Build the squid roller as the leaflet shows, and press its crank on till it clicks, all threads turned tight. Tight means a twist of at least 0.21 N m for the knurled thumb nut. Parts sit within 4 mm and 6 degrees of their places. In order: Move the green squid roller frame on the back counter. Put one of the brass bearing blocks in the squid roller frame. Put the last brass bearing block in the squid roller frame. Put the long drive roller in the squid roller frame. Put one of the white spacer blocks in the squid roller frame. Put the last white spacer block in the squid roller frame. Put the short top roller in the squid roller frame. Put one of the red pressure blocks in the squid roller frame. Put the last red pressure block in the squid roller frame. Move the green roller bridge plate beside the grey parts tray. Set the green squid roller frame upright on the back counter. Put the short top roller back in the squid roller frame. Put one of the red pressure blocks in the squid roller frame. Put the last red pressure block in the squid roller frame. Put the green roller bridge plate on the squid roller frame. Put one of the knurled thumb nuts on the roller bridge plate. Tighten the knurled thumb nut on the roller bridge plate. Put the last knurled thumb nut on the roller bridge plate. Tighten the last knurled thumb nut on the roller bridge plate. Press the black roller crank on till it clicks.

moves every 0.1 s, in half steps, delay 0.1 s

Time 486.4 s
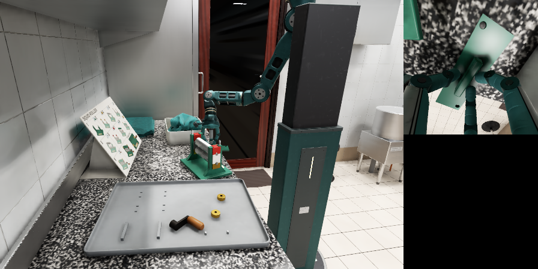C520 R512622557500600500499500600026t500471653i515509652m485509653e573553553

R500502500
Ri501500501
hold
Rt500512500
Rt500517500
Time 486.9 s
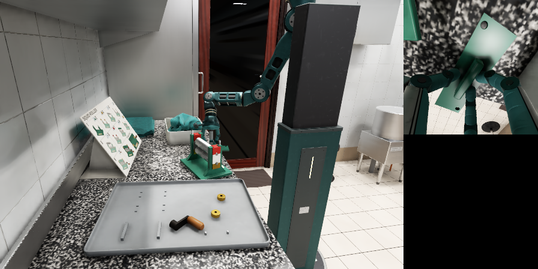C520 R512623557500600500499500600027t500471653i516509653m484509653e573553553

Rt500517500
Rt500512499i499500499
Rt500517496
Rt500522492i498499498m502499499
